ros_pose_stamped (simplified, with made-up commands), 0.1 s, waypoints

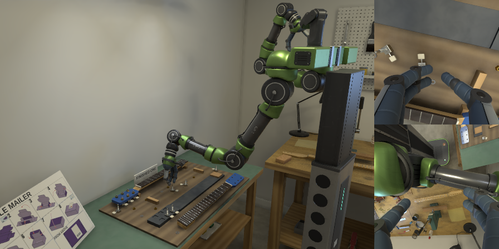R 221 -273 1647, -17 4 -98, 99 0 -17, 90, tips 0 -54 146, 12 53 147, -12 53 147. L 557 404 956, 1 -7 -100, -27 96 -7, 14, tips 0 16 146, 12 -15 147, -12 -15 146. Base. Camera -482 1393 1672, 66 -70 -27, -73 -68 1
right_pose: {position: {x: 0.2211, y: -0.2734, z: 1.6469}, orientation: {x: -0.705, y: -0.704, z: 0.046, w: 0.076}}
right_gripper: {position: 0.0899}
right_thumb: {thumb_x: 0.0000, thumb_y: -0.0540, thumb_z: 0.1458}
right_index: {index_x: 0.0115, index_y: 0.0530, index_z: 0.1468}
right_middle: {middle_x: -0.0115, middle_y: 0.0530, middle_z: 0.1468}
left_pose: {position: {x: 0.5570, y: 0.4039, z: 0.9560}, orientation: {x: -0.138, y: 0.990, z: -0.037, w: 0.002}}
left_gripper: {position: 0.0145}
left_thumb: {thumb_x: 0.0000, thumb_y: 0.0165, thumb_z: 0.1456}
left_index: {index_x: 0.0115, index_y: -0.0150, index_z: 0.1469}
left_middle: {middle_x: -0.0115, middle_y: -0.0152, middle_z: 0.1463}
base: {forward: 0.0000, left: 0.0000, turn_left: 0.000}

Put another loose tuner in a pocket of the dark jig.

right_pose: {position: {x: 0.2214, y: -0.2734, z: 1.6469}, orientation: {x: -0.705, y: -0.704, z: 0.043, w: 0.072}}
right_gripper: {position: 0.0901}
right_thumb: {thumb_x: 0.0000, thumb_y: -0.0543, thumb_z: 0.1458}
right_index: {index_x: 0.0115, index_y: 0.0526, index_z: 0.1468}
right_middle: {middle_x: -0.0115, middle_y: 0.0526, middle_z: 0.1468}
left_pose: {position: {x: 0.5866, y: 0.3678, z: 0.9412}, orientation: {x: -0.082, y: 0.996, z: -0.034, w: 0.005}}
left_gripper: {position: 0.0144}
left_thumb: {thumb_x: 0.0000, thumb_y: 0.0166, thumb_z: 0.1456}
left_index: {index_x: 0.0115, index_y: -0.0150, index_z: 0.1462}
left_middle: {middle_x: -0.0115, middle_y: -0.0154, middle_z: 0.1462}
base: {forward: 0.0002, left: -0.0005, turn_left: -0.001}
